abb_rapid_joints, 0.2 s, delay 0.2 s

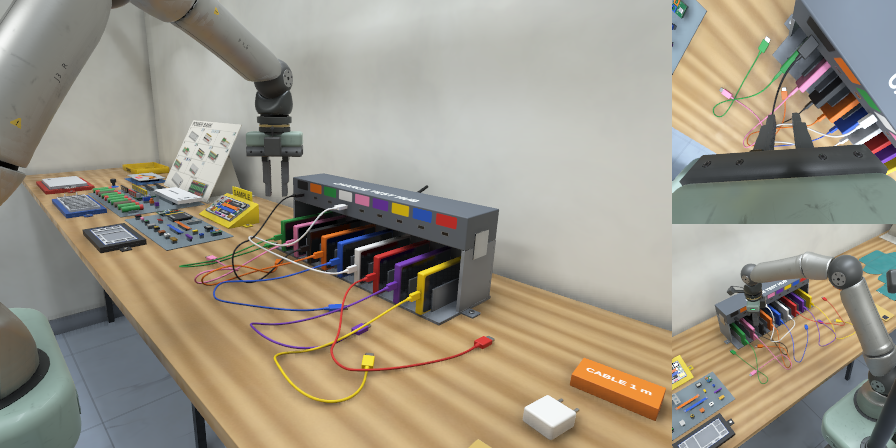R joints -7 28 12 87 -6 65 -28, 570 153 165, 0 0 -100, 76 -65 0, 23. Torso joints 486. Base. Camera 89 -596 344, 63 73 -28, 76 -65 1
MoveAbsJ [-7.3,28.0,12.3,87.4,-6.3,65.2,-28.5], vmax, fine, tool0;
g_MoveTo 22.8;
Set_torso [486.3];
Set_base [0.0,0.0,0.0];

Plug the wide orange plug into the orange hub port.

MoveAbsJ [1.5,23.8,15.0,101.0,1.7,46.3,-37.8], vmax, fine, tool0;
g_MoveTo 0.0;
Set_base [0.0,0.1,0.0];
